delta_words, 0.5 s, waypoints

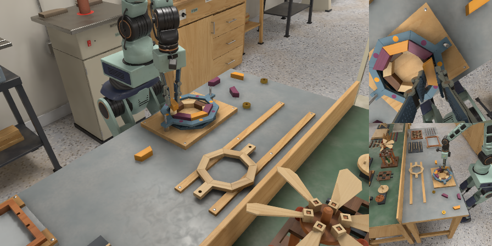R -73 554 968, -1 100 1, -90 -1 -44, 23. Base. Camera 662, -3 56 83, 100 5 0

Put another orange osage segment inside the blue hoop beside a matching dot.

R left 1 down 6 tipnear 1 close 11 B500500500
